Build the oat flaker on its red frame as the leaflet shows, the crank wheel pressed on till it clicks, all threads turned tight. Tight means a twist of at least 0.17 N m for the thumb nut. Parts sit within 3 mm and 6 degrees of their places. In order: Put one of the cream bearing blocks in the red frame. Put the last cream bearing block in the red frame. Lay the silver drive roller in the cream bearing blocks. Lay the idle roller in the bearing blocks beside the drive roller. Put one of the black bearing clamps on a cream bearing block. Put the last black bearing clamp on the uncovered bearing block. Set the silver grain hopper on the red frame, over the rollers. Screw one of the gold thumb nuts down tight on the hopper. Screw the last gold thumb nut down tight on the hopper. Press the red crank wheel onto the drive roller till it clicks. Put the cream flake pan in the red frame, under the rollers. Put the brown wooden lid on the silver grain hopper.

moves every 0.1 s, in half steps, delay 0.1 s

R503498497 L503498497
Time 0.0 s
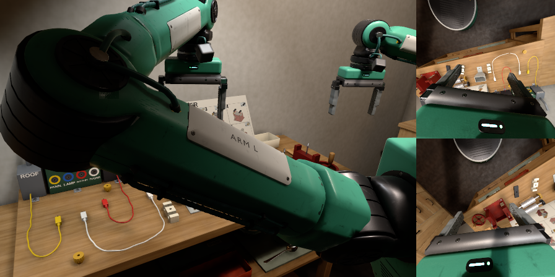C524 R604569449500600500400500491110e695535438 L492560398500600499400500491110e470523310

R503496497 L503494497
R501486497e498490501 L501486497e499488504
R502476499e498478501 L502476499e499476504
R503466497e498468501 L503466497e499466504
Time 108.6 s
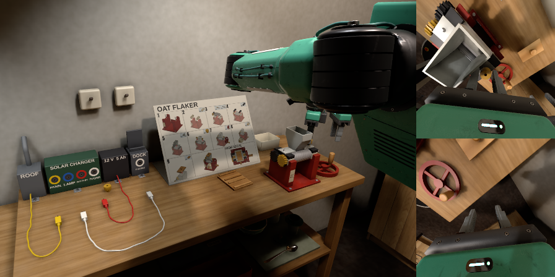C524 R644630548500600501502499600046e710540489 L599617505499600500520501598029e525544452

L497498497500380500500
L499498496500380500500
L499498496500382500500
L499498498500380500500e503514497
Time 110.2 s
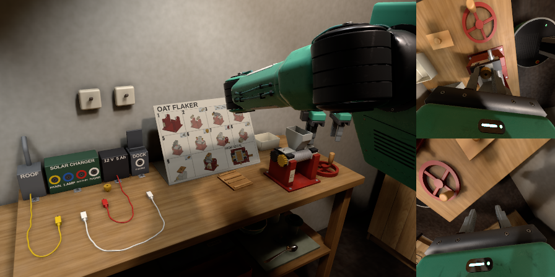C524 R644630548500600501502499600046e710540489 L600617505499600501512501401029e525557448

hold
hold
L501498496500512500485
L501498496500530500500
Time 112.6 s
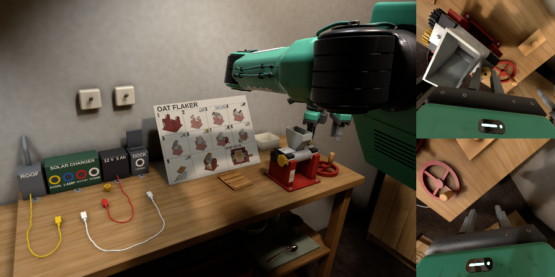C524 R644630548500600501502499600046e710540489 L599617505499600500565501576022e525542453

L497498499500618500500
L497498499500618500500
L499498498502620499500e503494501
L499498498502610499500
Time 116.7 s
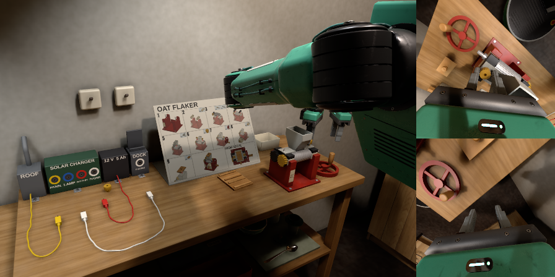C524 R644630548500600501502499600046e710540489 L600617505500600500442500419023e525554449

L496498495500602500500
L496498495500618500500e502482506
L496498495500618500500
L496498495500620500500
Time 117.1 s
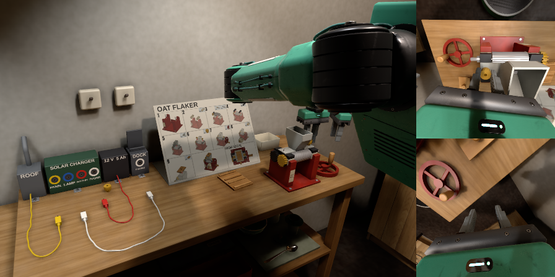C524 R644630548500600501502499600046e710540489 L599617505500600500400500490022e524549451

L496498495500620500500e505480507
L496498495500620500500
L496498495500620500500
L496498495500618500500
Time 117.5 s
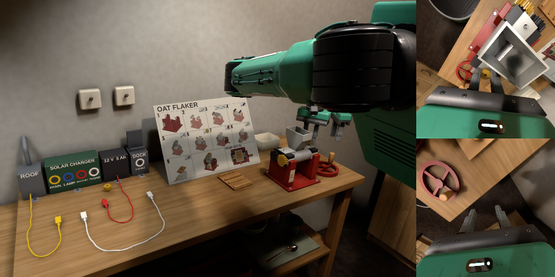C524 R644630548500600501502499600046e710540489 L599618505499600499423500564022e524546452

L497498497500620500500e503486503
L497498497500620500500
L497498497500620500500
L497498497500620500500e503488503
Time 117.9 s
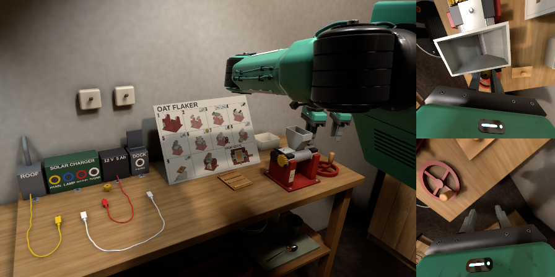C524 R644630548500600501502499600046e710540489 L599618505499600499501501600022e525544452

L497498497500620500500
L499498496500620500500
L499498496500620500500e506488504
L499498496500618500500
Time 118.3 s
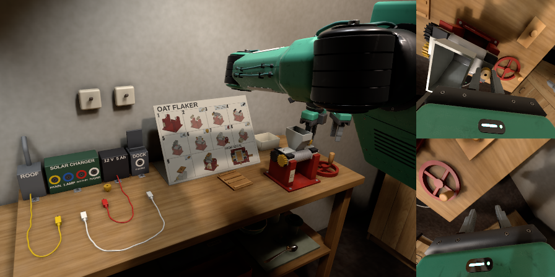C524 R644630548500600501502499600046e710540489 L599618505498600500585501553022e525541453

L499498496500614500500
L499498496500590500500
L499498496500562500500e505494502
L499498496500534500500
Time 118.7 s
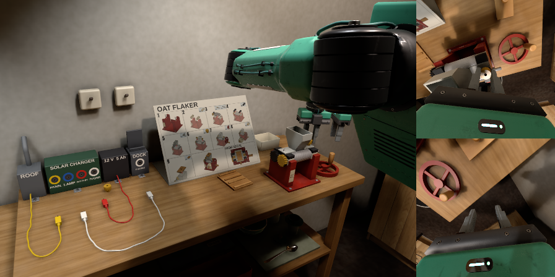C524 R644630548500600501502499600046e710540489 L599618505499600500600501490024e525539453

hold
hold
L499498496502502499510
L499498496502502499506
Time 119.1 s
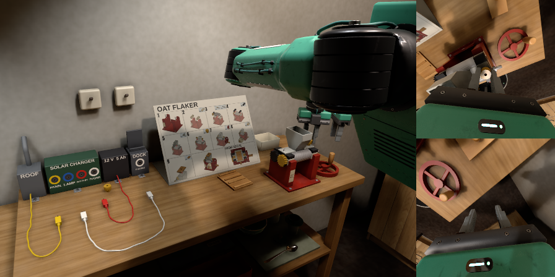C524 R644630548500600501502499600046e710540489 L599618505499600500599501485023e525539453

L499498496500502500500
hold
L499492498
L497464499
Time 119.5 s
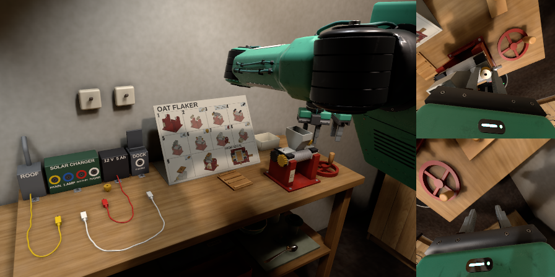C524 R644630548500600501502499600046e710540489 L599617505499600500599501484029e525539453

L497428497
L492398495500496500500
L480380492500490500500e476434498
Re492502503 L455384487498474501500e457434488
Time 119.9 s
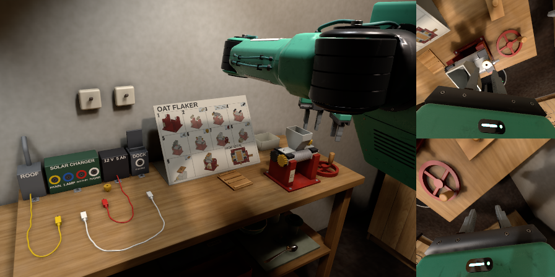C524 R644630548500600501502499600046e710540489 L597598504499600501599501488029e521528453

Re492502503 L426398482497454499500e436446476
L400428477496440499500e419462464
L382452473496428499512
L374474469496422499500
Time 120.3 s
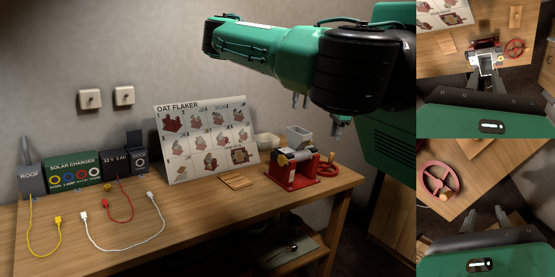C524 R644630548500600501502499600046e710540489 L578581500499600498595501530040e503519445

L372490470495422498500e407498438
L373502472497422497500e412500432
L373510472497422499500e416504426
L373518472497422499500e424512425
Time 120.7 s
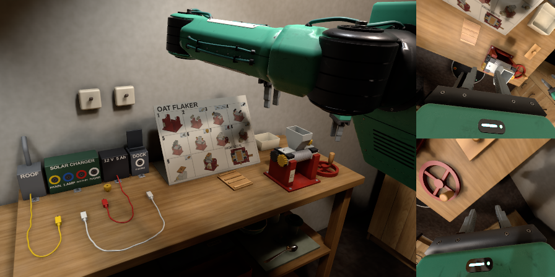C524 R644630548500600501502499600046e710540489 L550581494503600497562501579041e483518430

L375524471497422497500e429518421
L373528472499422496500e438518423
L377532472499424496500e444520422
L380534473499424496500e452518426
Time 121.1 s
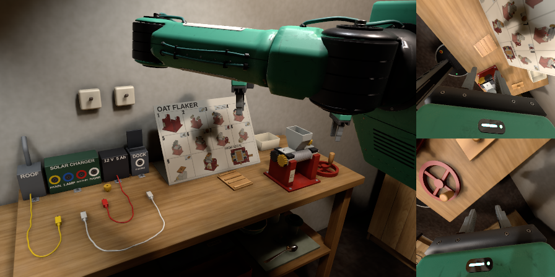C524 R644630547500600501502499600046e710540489 L526586489507600498515501599041e471521416

L378536474499424498500e459514428
L380540475501426497500
L379540476501426497500
L380542475501426497500
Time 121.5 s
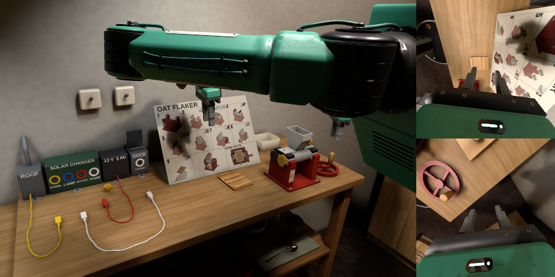C524 R644630547500600501502499600046e710541489 L500595484509600503459501591041e461524398

L380546475501426497500e482516445
L385548476502428499500e487510454
L383550476502428499500e490510461
L385552476504428499500
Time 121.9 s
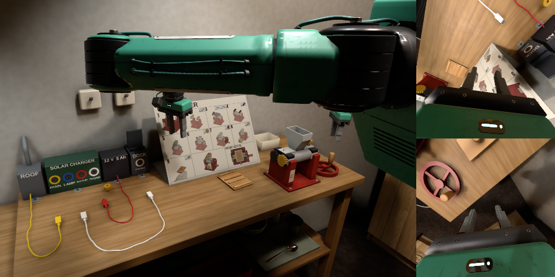C524 R644630547500600501502499600046e710539489 L473605479507599509416501555041e457528385

L386550478504430501500
L385552476503430501500
L387558475503430501500
L389560474504432501500e503522508
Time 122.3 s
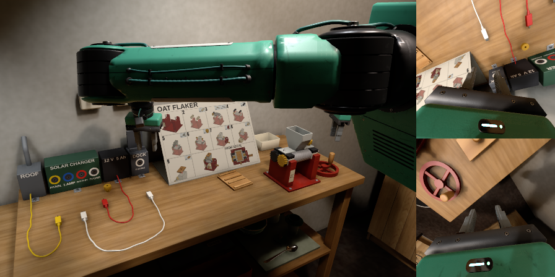C524 R644630547500600501502499600046e710540489 L445619474501599514400501497041e455533378

L389564474504432501500e506524517
L392566477503434501500e512534532
L403570478501438504500e516542539
L428560484501454504500e517540541
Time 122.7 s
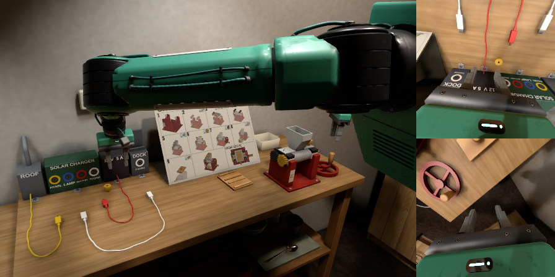C524 R644630547500600501502499600046e710540489 L420634468493599514414501449041e457540382

L461544491503472501500
L483526495503486501500
L497512497
L499502498
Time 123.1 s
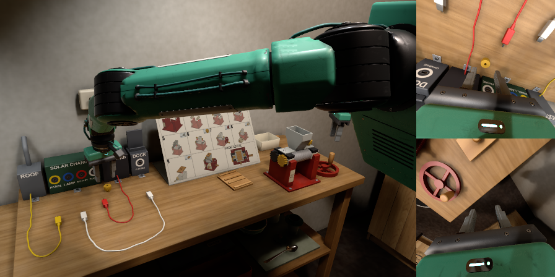C524 R644630547500600501502499600046e710540489 L414641467490599514421501438041e459544385

hold
hold
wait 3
L506496500
hold
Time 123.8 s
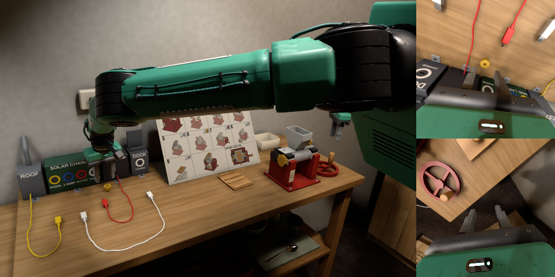C524 R644630547500600501502499600046e710540489 L414642467490599514421501438041e459544386

L506496500
L504496499
hold
hold
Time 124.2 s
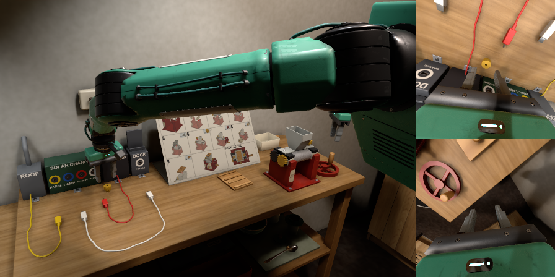C524 R644630547500600501502499600046e710540489 L415641468490599514421501439041e459544386

L505510496498498501500
L509528495
L511538494
L507538495
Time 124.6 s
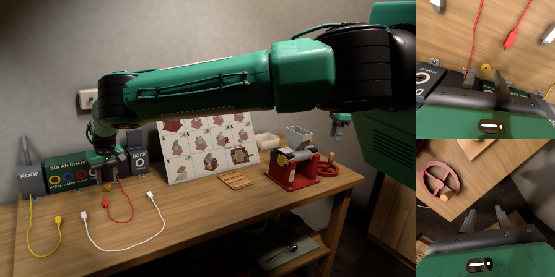C524 R644630547500600501502499600046e710540489 L416646467490599513422500438041e460546387

L501526497
hold
L501498497
L503496497501500502471
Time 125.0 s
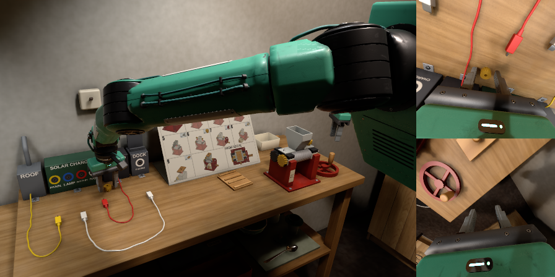C524 R644630547500600501502499600046e710540489 L416651467490599513422500438041e461550389

L503498497
hold
hold
hold
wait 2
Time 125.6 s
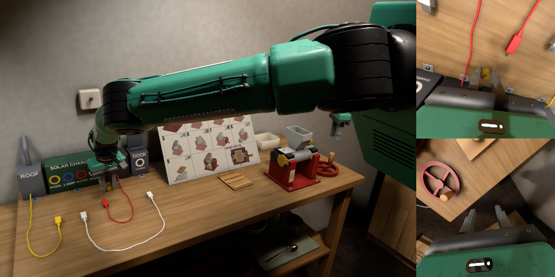C524 R644630547500600501502499600046e710540489 L416651467489599513422500438024e461550388

hold
hold
L501498497
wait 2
L508470499
L522442501e484464485
L552424509500504500500e481448477
L585424512500506500500
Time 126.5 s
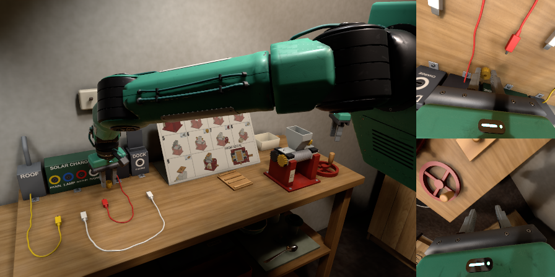C524 R644630548500600501502499600046e710540489 L417645467489598513422500438024e459545385

L605428515500506500500
L614438516500508500500
L617446517499508498500
L617450517499508498500e499478509
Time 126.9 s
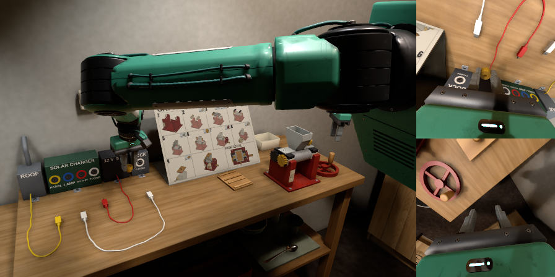C524 R644630547500600501502499600046e710540489 L441629471489598514418499443024e455535378

L619452518500508500500e502480516
L619454517500508500500e504488522
L621456518500508500500e507492531
L621458518500506500500e509488543
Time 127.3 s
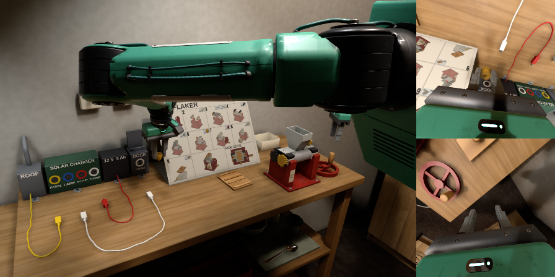C524 R644630547500600501502499600046e710540489 L464621474490598514415499447024e455532380

L621460518499508498500
L621462516499508498500
L623462517500508500500
L622464515500508500500e525492568
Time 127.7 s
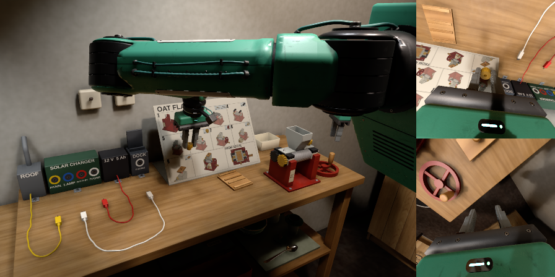C524 R644630548500600501502499600046e710540489 L493611479491598515412499452024e459530392

L621466516500508500500e528488571
L621466518500508500500
L623468517499508498500
L625470516499508498500
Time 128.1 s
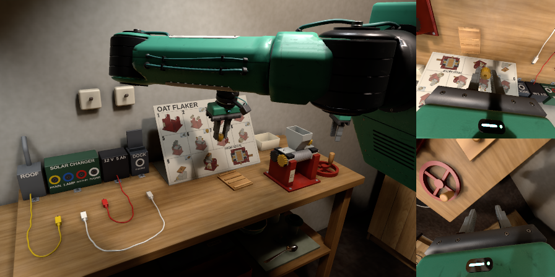C524 R644630547500600501502499600046e710540489 L516605482491598515410499457024e463528403

L622472515500508500500e553496583
L622474515500508500500e560488584
L623476517500508500500
L622480515500508500500
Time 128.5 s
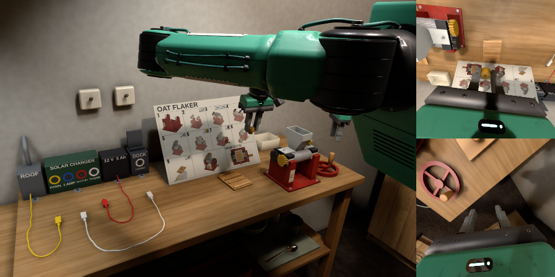C524 R644630548500600501502499600046e710540489 L543599486492598515407499462024e475527421

L618486515502508499500
L605500513502508499500e571506561
L571526508e556514543
L535550502
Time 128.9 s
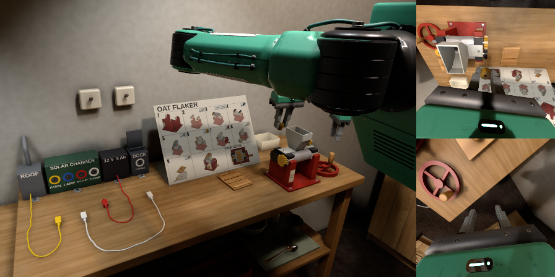C524 R644630548500600501502499600046e710540489 L568597490493598516405498468024e491527437

L509558497
L499550498
L497532497
L499514496
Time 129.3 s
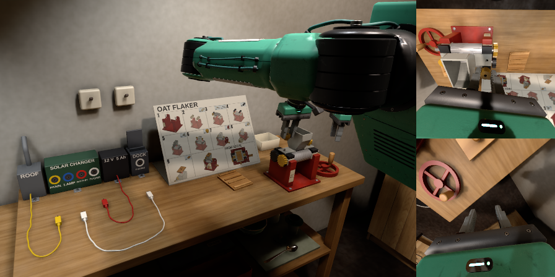C524 R644630548500600501502499600046e710540489 L573609491493598516405499468024e496535440

L501504497
L499500498
hold
hold
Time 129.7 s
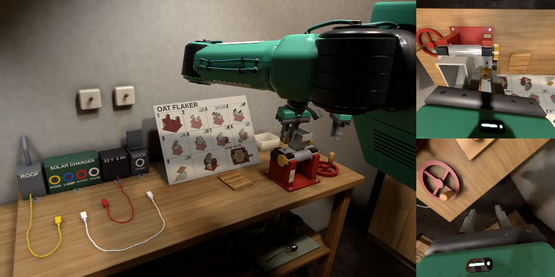C524 R645630548500600501502499600046e710540489 L573610491493598517405499468024e496535440

hold
L499498496
L496498495
hold
hold
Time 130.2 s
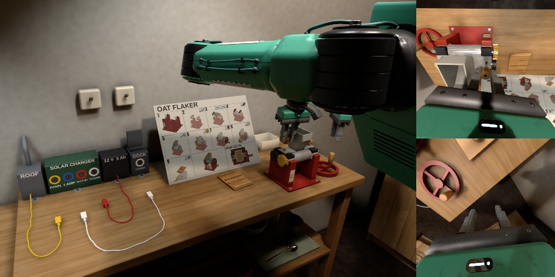C524 R644630548500600501502499600046e710540489 L573611491493598517405499468024e496535440

hold
L498512494499502498500
L497524492
L498520494
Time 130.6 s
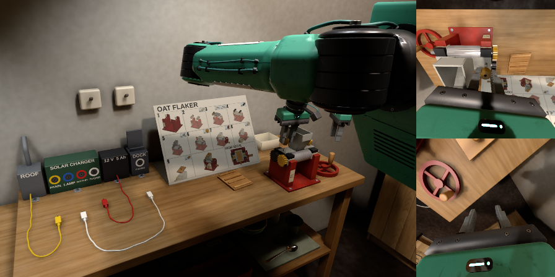C524 R644630548500600501502499600046e710540489 L573613490494599516405499469024e496536440

L499506496
hold
hold
hold
L501502497
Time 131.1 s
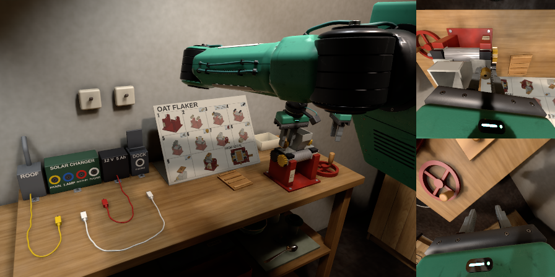C524 R644630548500600501502499600046e710540489 L573615490494599516405499469024e496538439

L501506497500498500500
L501506497
L501506496
L499504496
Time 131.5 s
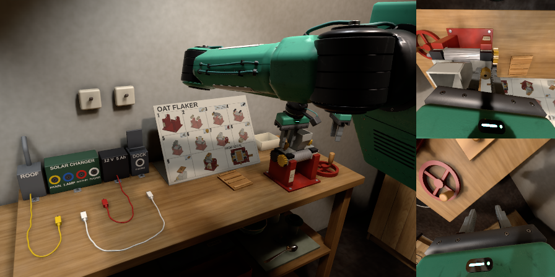C524 R644630548500600501502499600046e710540489 L573616490494599516405499468024e496538439

L499504496
L499502496
L498502494
hold
hold
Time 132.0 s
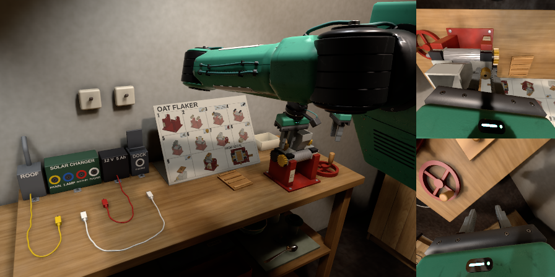C524 R644630548500600501502499600046e710540489 L573617490494598516405499468023e496539439

L498502494500500500510
L498502494500500500506
hold
hold
L499498498495500498500
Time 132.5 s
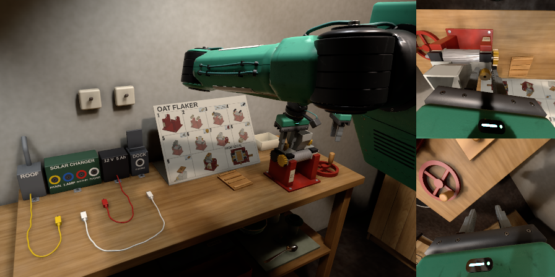C524 R644630548500600501502499600046e710540489 L573617490494598516405499468029e496539439

L500498500485500495500e506498504
L499496498480500492500
L499494498478500493500
L499496498483500495500
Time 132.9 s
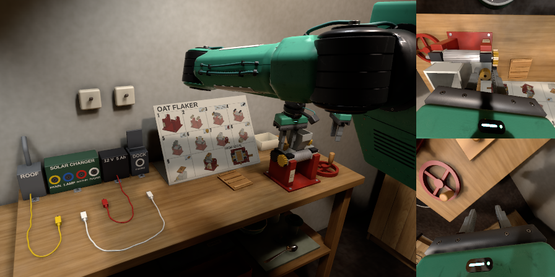C524 R644630548500600501502499600046e710540489 L573617490498600505405500468029e497539440

hold
L499498496499500498500
hold
hold
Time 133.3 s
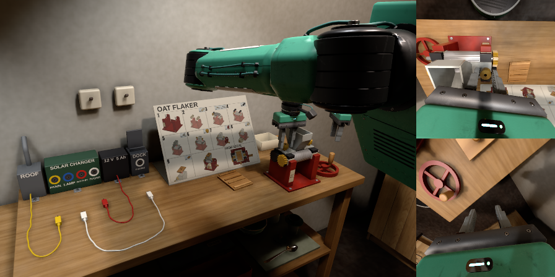C524 R644630548500600501502499600046e710540489 L573617490500600500405500468029e497540440

L499498498500512500485
L499498498500530500500
L497498499500566500500e504490505
L497498499501600502500
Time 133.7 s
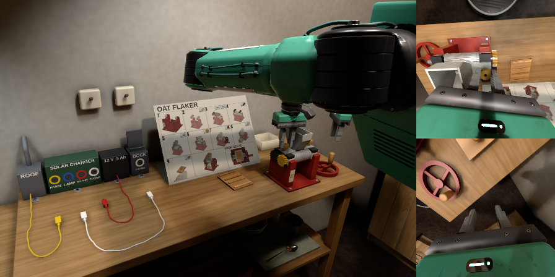C524 R644630548500600501502499600046e710540489 L573617490500600499401500485023e498539440

L499498498501614502500
L499498498500618500500e504486505
L499498498500618500500
L501498497500618500500
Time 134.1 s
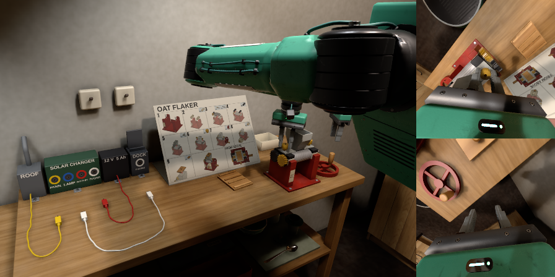C524 R644630548500600501502499600046e710540489 L573617490499600499417500555023e498537441

L501498497502618499500e506486506
L501498497502616499500
L502498495500616500500
L502498495500618500500
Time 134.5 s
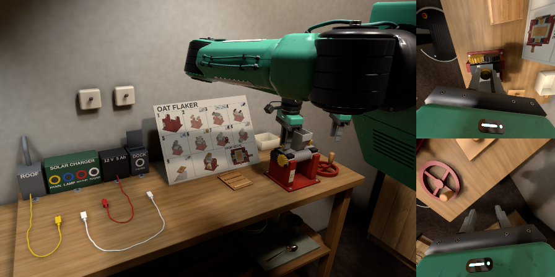C524 R644630548500600501502499600046e710540489 L572617490499600500490500599023e499533442

L502498495500618500500e503490503
L502498495500618500500
L502498493500618500500e503490503
L502498493500618500500
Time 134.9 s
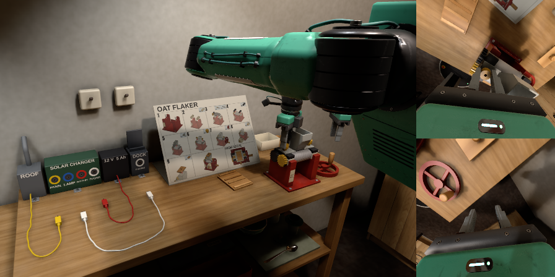C524 R644630548500600501502499600046e710540489 L573617491499600500571501571023e499532442

L502498493500618500500
L502498493500618500500e506494504
L501498491500618500500
L499498492500608500500
